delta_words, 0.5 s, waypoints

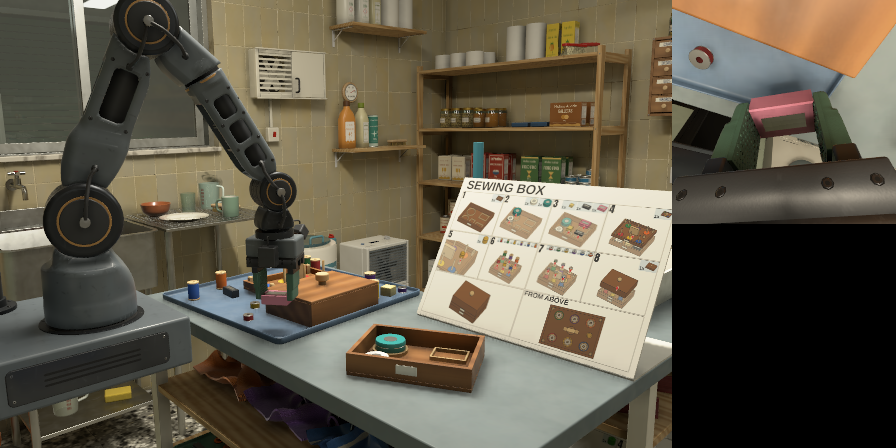R -115 303 1040, 0 100 0, 97 0 -24, 49. Base. Camera 381, 0 17 99, 100 2 0

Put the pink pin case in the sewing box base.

R right 161 up 26 near 84 cw 5 close 3 B500500500
